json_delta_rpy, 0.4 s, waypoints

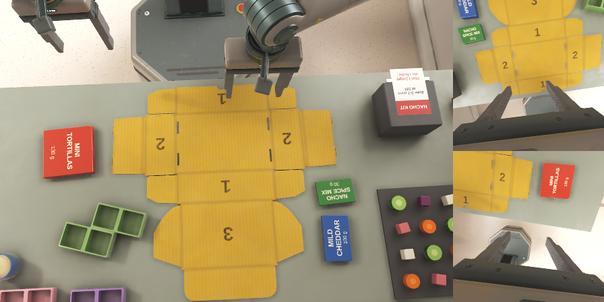R 476 -208 156, -1 3 -100, -1 -100 -3, 96. L 602 144 148, 1 -4 -100, -1 -100 4, 93. Base. Camera 938 61 899, -27 2 -96, 6 100 1

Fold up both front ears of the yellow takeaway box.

{"right": {"position": {"x": 66.1, "y": 106.8, "z": -39.7}, "rotation": {"roll": 2.1, "pitch": -0.6, "yaw": -0.4}, "grip": 0.62}, "left": {"position": {"x": -32.1, "y": 74.1, "z": -46.8}, "rotation": {"roll": -1.8, "pitch": 0.4, "yaw": -0.4}, "grip": 0.62}, "base": {"forward": -0.1, "left": -0.1, "turn_left": 0.0}}
